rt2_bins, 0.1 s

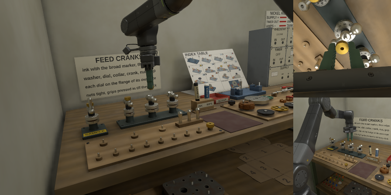R 705 155 1010, 0 0 -100, 88 -47 0, 23. Camera 19 415 1129, 92 -32 -22, -35 -93 -8

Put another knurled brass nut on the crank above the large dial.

0 129 128 128 127 128 129 220
